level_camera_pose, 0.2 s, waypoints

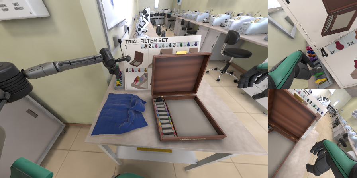R 404 245 235, 0 100 1, 4 -1 100, 40, tips 15 19 124, 21 74 125, 4 74 125, -12 75 122, -28 77 109. L -136 360 523, -1 100 0, 11 0 -99, 0, tips 15 -40 124, 16 -55 126, 7 -44 67, -9 -40 59, -21 -40 53. Base. Head 17 31. Camera 425, -4 67 74, 100 6 0
R601561309500600501504499600040t500500500i500500500m500500500r500500500l500500500 L466590381499600500511500401000t500500500i500500500m500500500r500500500l500500500 B500500500 E500500

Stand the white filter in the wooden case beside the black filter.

L466590377499600499511499401000t501491497i502510496m500500497r500499499l500499498
